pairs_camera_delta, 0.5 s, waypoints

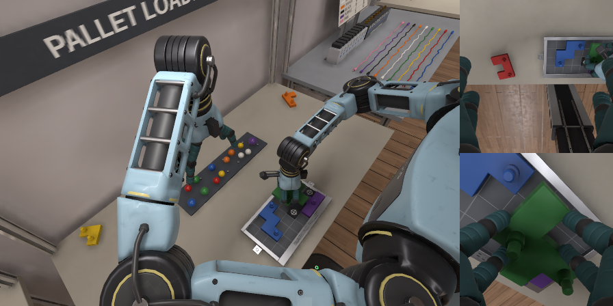R 195 137 807, 10 64 77, 0 -77 64, 44, tips 20 -30 130, 19 30 131, -19 30 131, -19 -31 131. L -49 5 512, 8 65 76, 69 -59 42, 112, tips 19 66 131, 19 -66 131, -19 -66 131, -19 66 131. Base. Camera 1651, -8 -64 -76

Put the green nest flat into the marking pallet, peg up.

R: position x=+1 y=+20 z=+17 rotation rx=-0.3 ry=-1.6 rz=-1.4 grip=-14 thumb thumb_x=-1 thumb_y=+26 thumb_z=-9 index index_x=+2 index_y=-40 index_z=-18 middle middle_x=+2 middle_y=-40 middle_z=-18 ring ring_x=+2 ring_y=+40 ring_z=-18 | L: position x=+0 y=+0 z=+0
